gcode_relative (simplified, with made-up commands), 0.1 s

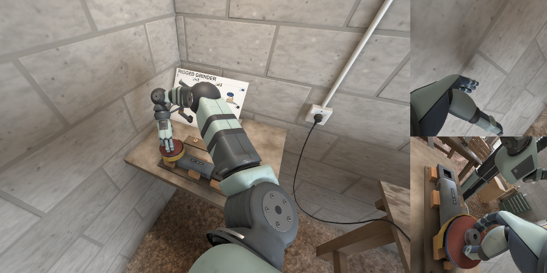R 474 -384 119, 0 0 -100, -67 74 0, 41, tips 13 13 105, 20 66 105, 5 67 105, -8 34 55. L 519 132 254, 5 4 -100, -100 -2 -5, 81, tips 13 11 103, 18 -89 104, 3 -90 105, -10 -90 102. Base. Head -58 45. Camera 99 -71 630, 38 -60 -70, -84 -54 0

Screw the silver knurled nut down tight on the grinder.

T1 G91 G1 X0.3 Y0.4 Z-0.2 A0.1 B0.1 C9.5 S40.9
